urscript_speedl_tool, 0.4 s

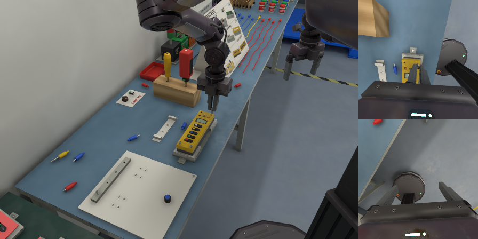R 446 558 956, 0 100 0, 94 0 33, 110. L 114 629 848, -1 100 0, 90 0 -43, 8. Base. Camera 1493, -1 63 78, 100 1 0

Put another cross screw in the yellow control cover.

speedl(in_tool([0.000, 0.000, 0.000, 0.00, 0.00, 0.00]), a=5) # right
rq_move(0) # right
speedl(in_tool([-0.001, -0.005, 0.015, 0.00, 0.00, 0.00]), a=5) # left
rq_move(255) # left
set_base([0.000, 0.000, 0.000])
